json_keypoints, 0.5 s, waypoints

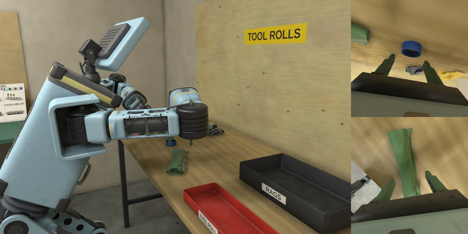R 477 -67 102, 10 20 -98, 89 -45 0, 80. L 522 189 54, 69 0 -72, 0 100 0, 74. Base. Camera 11 -1136 501, 37 90 -24, 92 -39 -2
{"right": {"points": [465.5, -91.0, 218.7, 432.8, -44.9, 101.6, 522.1, -90.0, 101.6]}, "left": {"points": [438.4, 188.9, 140.1, 521.8, 236.0, 53.8, 521.6, 141.6, 53.7]}, "base": [0.0, 0.0, 0.000]}

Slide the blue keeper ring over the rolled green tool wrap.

{"right": {"points": [465.6, -91.0, 218.6, 432.8, -45.0, 101.5, 522.1, -90.1, 101.5]}, "left": {"points": [446.7, 189.8, 109.1, 531.3, 236.1, 23.5, 530.1, 141.7, 23.4]}, "base": [-0.1, 0.2, 0.000]}
